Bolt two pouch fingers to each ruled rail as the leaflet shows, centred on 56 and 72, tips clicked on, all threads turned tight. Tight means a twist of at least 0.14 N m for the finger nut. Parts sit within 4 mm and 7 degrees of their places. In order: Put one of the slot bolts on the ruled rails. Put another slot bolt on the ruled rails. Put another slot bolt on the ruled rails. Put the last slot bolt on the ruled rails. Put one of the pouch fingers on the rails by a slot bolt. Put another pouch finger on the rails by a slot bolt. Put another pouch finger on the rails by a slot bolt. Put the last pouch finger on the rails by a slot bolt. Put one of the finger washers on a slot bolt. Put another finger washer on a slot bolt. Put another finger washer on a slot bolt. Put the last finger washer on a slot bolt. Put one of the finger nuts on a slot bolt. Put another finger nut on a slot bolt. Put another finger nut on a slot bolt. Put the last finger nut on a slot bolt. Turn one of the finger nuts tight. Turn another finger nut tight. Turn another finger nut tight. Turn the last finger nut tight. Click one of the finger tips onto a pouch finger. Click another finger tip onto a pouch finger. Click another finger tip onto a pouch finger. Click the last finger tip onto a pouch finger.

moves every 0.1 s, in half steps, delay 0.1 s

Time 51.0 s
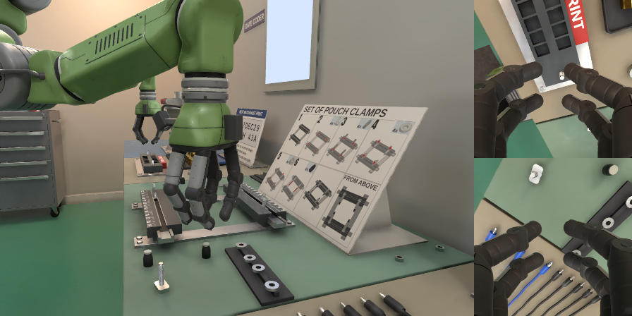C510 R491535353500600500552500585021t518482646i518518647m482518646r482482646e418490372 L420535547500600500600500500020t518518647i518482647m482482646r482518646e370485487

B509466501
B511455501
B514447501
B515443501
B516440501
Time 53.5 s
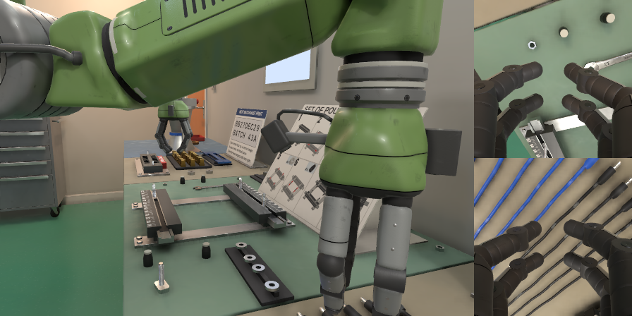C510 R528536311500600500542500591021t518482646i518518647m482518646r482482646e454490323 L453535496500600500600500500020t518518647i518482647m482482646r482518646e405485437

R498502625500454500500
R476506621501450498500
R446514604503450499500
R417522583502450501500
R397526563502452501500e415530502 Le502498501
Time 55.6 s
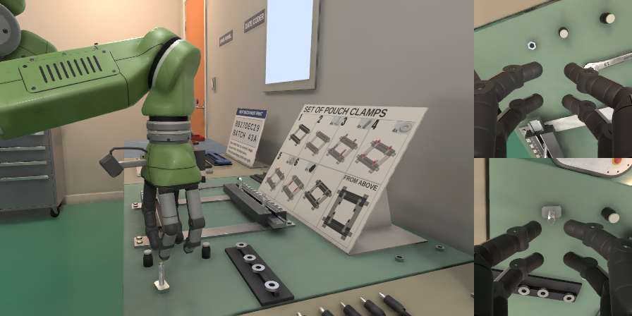C510 R478549359500600500446500584021t518482646i518518647m482518646r482482646e412498320 L453535496500600500600500500020t518518647i518482647m482482646r482518646e405485437

R499498497
hold
hold
hold
R501518498
R501536498500502500500
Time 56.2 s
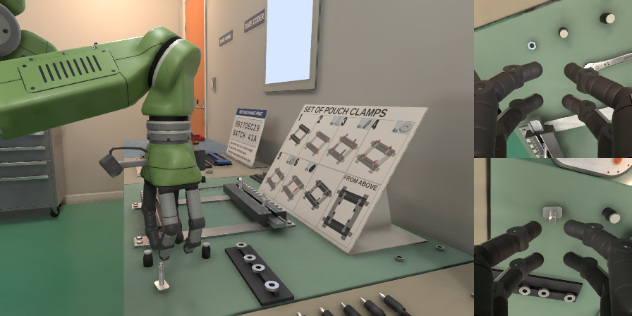C510 R478549358500600500446500584021t518482646i518518647m482518646r482482646e412498320 L453535496500600500600500500020t518518647i518482647m482482646r482518646e405485437

R498540499
R498532499
R498518499
hold
hold
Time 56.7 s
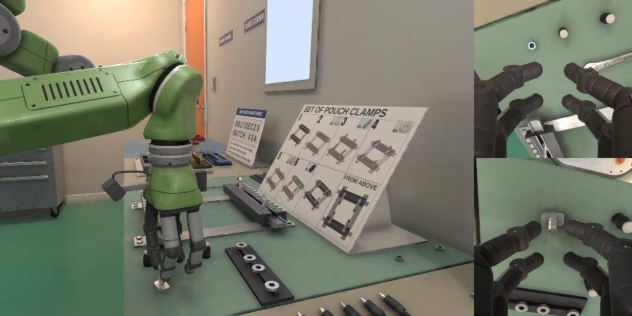C510 R478557359500600500446500584021t518482646i518518647m482518646r482482646e412500320 L453535496500600500600500500020t518518647i518482647m482482646r482518646e405485437

hold
hold
Rt500504500i500494499m500496500r500504500
R499500497i500494499
Rt500504500i500495500r500504500
Rt500504500i500496500m500496500r500504500
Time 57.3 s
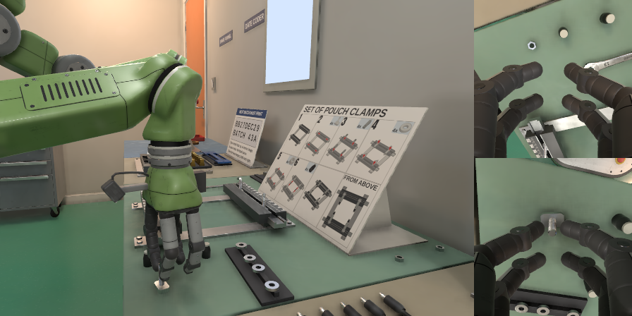C510 R478557358500600500446500584013t518485646i518514646m482515646r482485646e412500320 L453535496500600500600500500020t518518647i518482647m482482646r482518646e405485437

Rt500504500i500496500m500496500r500504500
Rt500504500i500495500m500496500r500504500
Rt500504500i500495500m500496500r500504500
Rt500499500i500501500m500496500r500504500
Rt500499500m500496500r500504500
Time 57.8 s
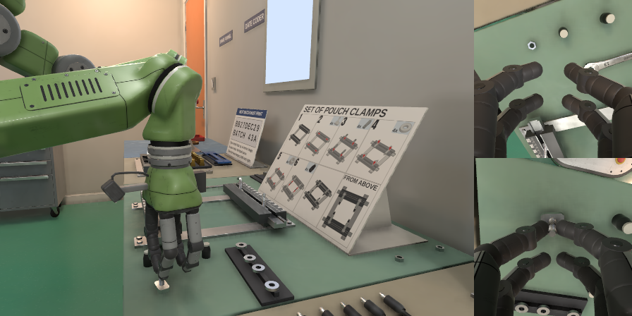C510 R478557358500600500446500584005t518489647i518510647m482511646r482490646e412500320 L453535496500600500600500500020t518518647i518482647m482482646r482518646e405485437

Ri500501499m500496500r500504500
Rm500496500r500504500
Rt500504498i500494498m500497498r500504498
Rt500507497i500490496m500492496r500508496
Rt500499500i500501500m500499500r500501500
Rt500503499i500497498m500494498r500505498
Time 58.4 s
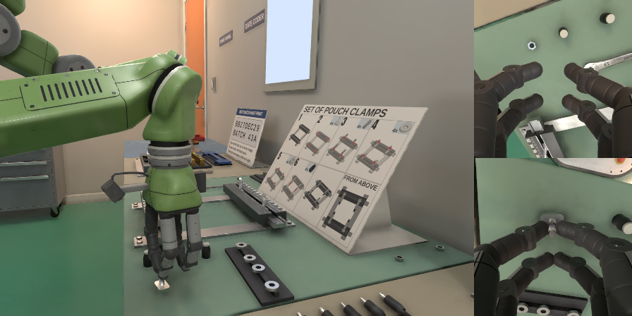C510 R478557358500600500446500584004t518490646i518510646m482507646r482494646e412500320 L453535496500600500600500500020t518518647i518482647m482482646r482518646e405485437

Rt500505498i500493497m500491496r500509496
Rm500491496r500509496
hold
Ri500494498
hold
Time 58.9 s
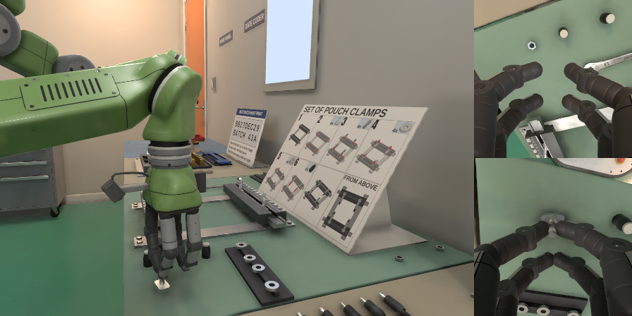C510 R478557358500600500446500584004t518490646i518510645m482506646r482494646e412500320 L453535496500600500600500500020t518518647i518482647m482482646r482518646e405485437

R500486500
R500466500
R496458522501506498500
R493466557500516500500
R490478581500524500500
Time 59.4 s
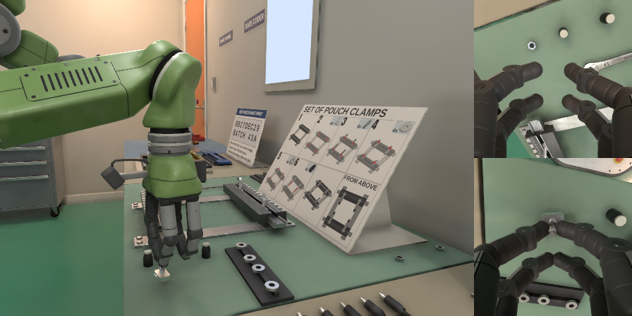C510 R478553359500600500447500585004t518490646i518510646m482506646r482494646e413498320 L453535496500600500600500500020t518518647i518482647m482482646r482518646e405485437

R491488586500526500500
R491494573502522501500e536502523 Le500498500
R493496555502516501500
R495496532502510501500
hold
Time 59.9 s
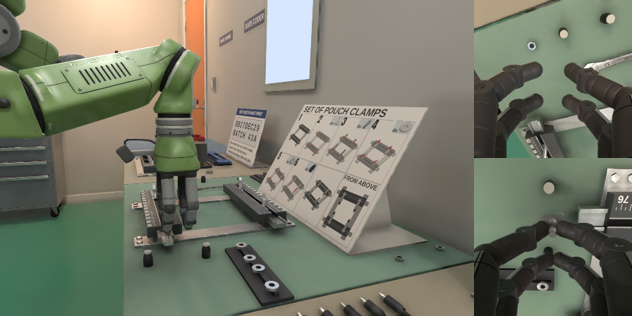C510 R476549379500600499465501594004t518490646i518510646m482506646r482494646e423498325 L453535496500600500600500500020t518518647i518482647m482482646r482518646e405485437

R497498501
hold
hold
hold
R498504499497504501500e501490503
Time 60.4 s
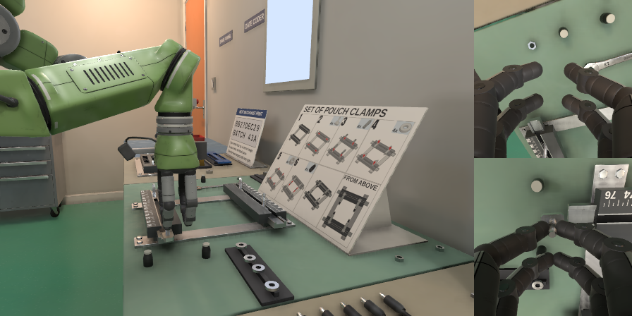C510 R476549381500600500467500594004t518490646i518510646m482506646r482494646e423497326 L453535496500600500600500500020t518518647i518482647m482482646r482518646e405485437

R497510501497508501500
R494508511
R490504518
R490498522
R490500522
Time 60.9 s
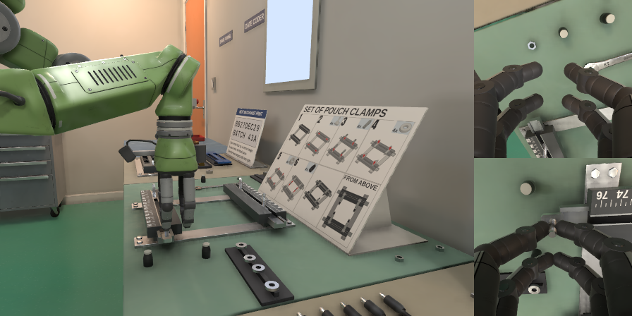C510 R475550384499600499470501595004t518490646i518510646m482506646r482494646e425496327 L453535496500600500600500500020t518518647i518482647m482482646r482518646e405484437

R493500521
R491500518
R494500511
hold
hold
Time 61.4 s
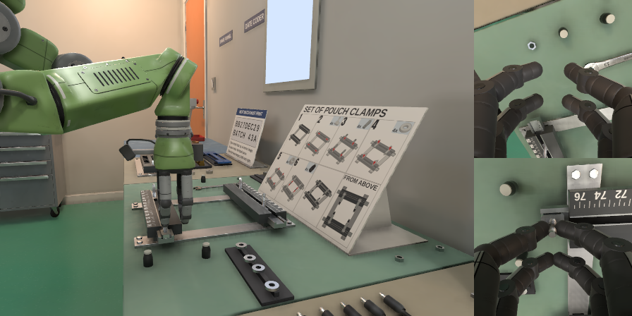C510 R473551389500600499470501595004t518490646i518510646m482506646r482494646e426496329 L453535496500600500600500500020t518518647i518482647m482482646r482518646e405484437

hold
Rt500502499i500497499m500496498r500504498
Rt500501500i500499500m500499500r500501500
Rt500499500i500501500m500501500r500499500
Rt500498500i500502500m500502500r500498500
Rt500498500i500502500m500502500r500498500
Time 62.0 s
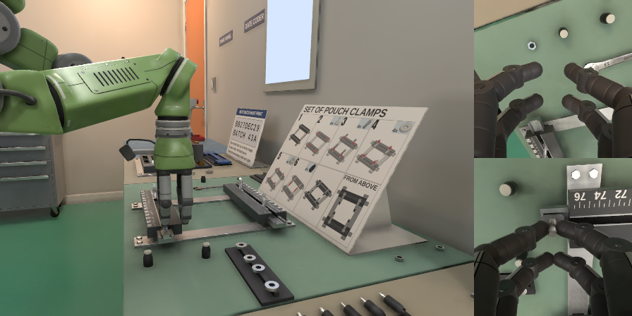C510 R473551389499600499470501595005t518489646i518511646m482507647r482493647e426496329 L453535496500600500600500500020t518518647i518482647m482482646r482518646e405484437

Rt500497500i500503500m500503500r500497500
Rt500494500i500506500m500509500r500490500
Rt500495500m500509500
hold
hold
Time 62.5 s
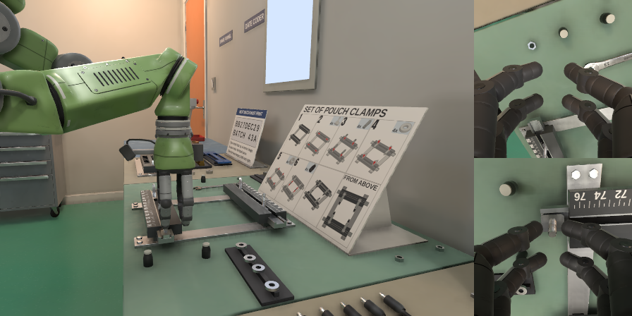C510 R473551389499600499470501595018t518483646i518517646m482516646r482484646e426496329 L453535496500600500600500500020t518518647i518482647m482482646r482518646e405484437

R497502503
R495508513
R492508523
R490504528
R485500537
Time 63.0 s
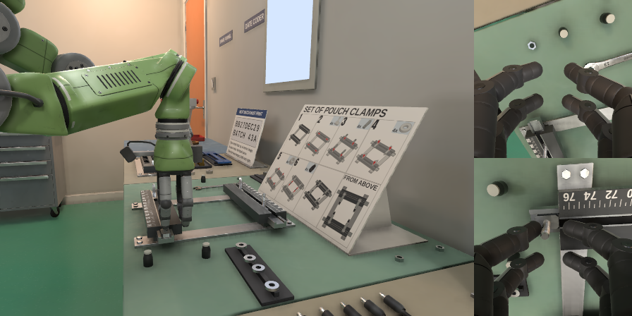C510 R472552392499600499470501595020t518482646i518518646m482518647r482482647e427496331 L453535496500600500600500500020t518518647i518482647m482482646r482518646e405484437

R481498548500500500500
R479498554
R479500552
R485500537
R492498516
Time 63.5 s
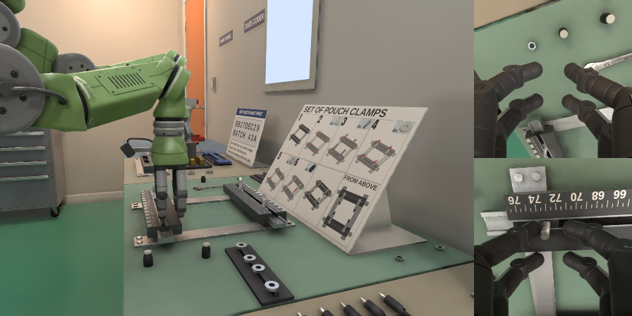C510 R468552405500600498470502595020t518482646i518518646m482518647r482482647e431495338 L453535496500600500600500500020t518518647i518482647m482482646r482518646e405484437

hold
hold
hold
hold
R502472494
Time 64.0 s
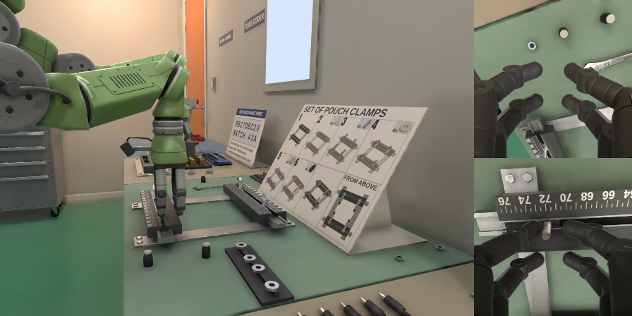C510 R467552406499600498470501595020t518482646i518518646m482518647r482482647e431495339 L453535496500600500600500500020t518518647i518482647m482482646r482518646e405484437

R505444485
R521428459500498500500
R537430432
R549446411500496500500e491488467
R555466399500496500500e486496467
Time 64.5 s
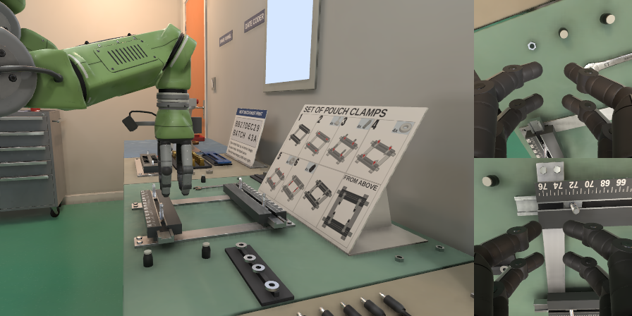C510 R473537397499600499469501595020t518482646i518518646m482518647r482482647e431491336 L453535496500600500600500500020t518518647i518482647m482482646r482518646e405484437

R559484394498496499500e485504471 Le500498500
R562492392498496499500e488506479 Le500496500
R562498392498496499500
R560500392
R560500392498496499500
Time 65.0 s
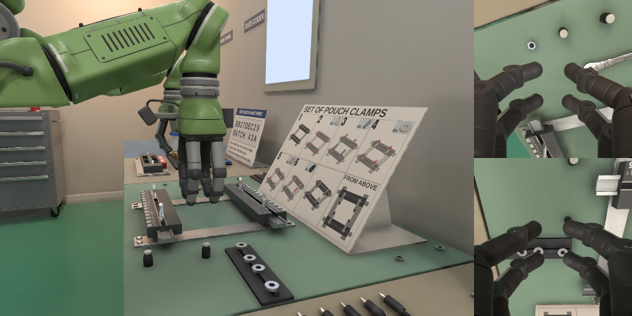C510 R489534370499600500466500594020t518482646i518518646m482518647r482482647e427492329 L453535496500600500600500500020t518518647i518482647m482482646r482518646e405484437

R560500392499496497500
R560500392499496497500
R560500392499496497500
R560500392498496499500e537494498
R560500392498496499500
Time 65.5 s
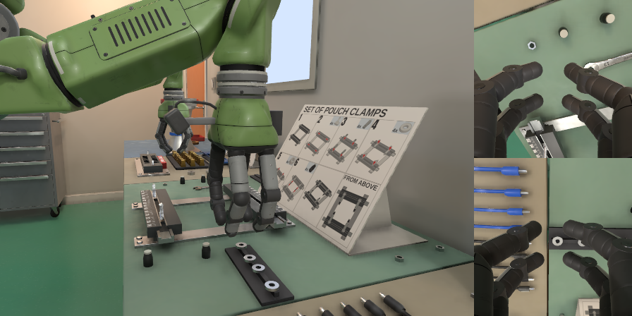C510 R504534342499600500462499593020t518482646i518518646m482518647r482482647e431493329 L453535496500600500600500500020t518518647i518482647m482482646r482518646e405484437

R560498392
R560500392499496497500
R558498397
R552498406499496497500
R541498426
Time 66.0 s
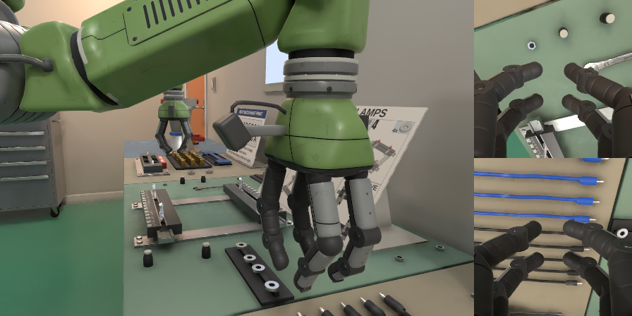C510 R520534315500600501460499591020t518482646i518518646m482518647r482482647e445492326 L453535496500600500600500500020t518518647i518482647m482482646r482518646e405483437

R528498446
R512498472
R503498491498500499500
hold
hold
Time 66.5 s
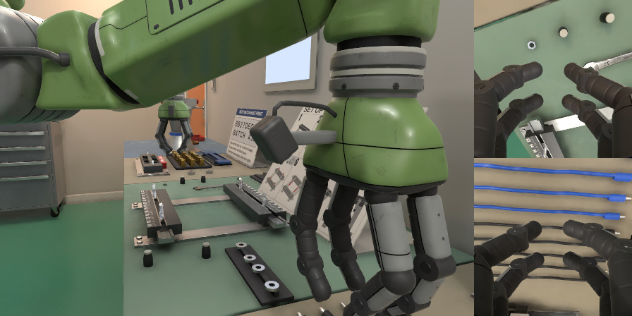C510 R525534306500600500459500591020t518482646i518518646m482518647r482482647e452491322 L453535496500600500600500500020t518518647i518482647m482482646r482518646e405483437

hold
hold
B502502500
B508509500
B518520500
B527530500
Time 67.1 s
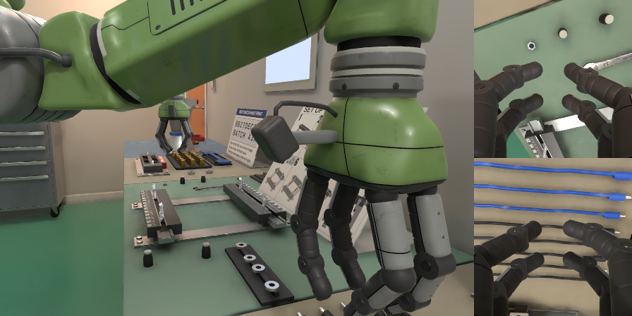C510 R525534307500600500459500591020t518482646i518518646m482518647r482482647e453491324 L453534497500600500600500500020t518518647i518482647m482482646r482518646e406483438

B535538500
B540544500
B543547500
B542547500
B540544500
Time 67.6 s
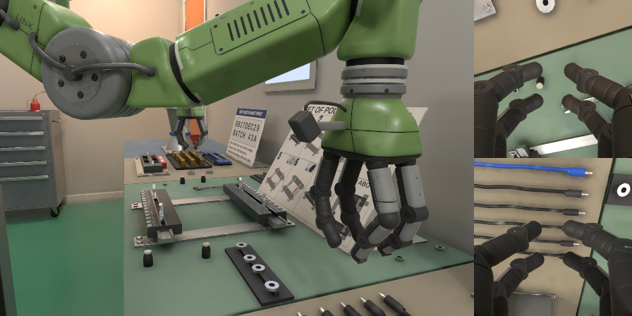C510 R535534330500600500459500591020t518482646i518518646m482518647r482482647e463491348 L463535519500600500600500500020t518518647i518482647m482482646r482518646e416483463

B536539499
B529532500
B521524500
B512514500
hold
